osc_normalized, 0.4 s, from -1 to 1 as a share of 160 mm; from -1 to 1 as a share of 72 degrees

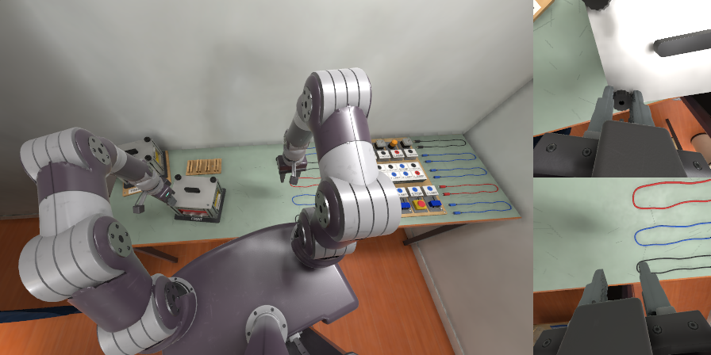R 328 -259 205, 0 1 -100, -25 -97 -1, 44. L 445 201 147, 1 -1 -100, -76 -65 0, 24. Base. Camera 3 -26 889, 45 -20 -87, -39 -92 0

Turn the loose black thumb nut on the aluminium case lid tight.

[0.000, 0.000, 0.000, 0.000, 0.000, 0.000, 0.06, 0.003, 0.002, -0.002, 0.011, 0.002, -0.712, 0.68, 0.000, 0.000, 0.000]
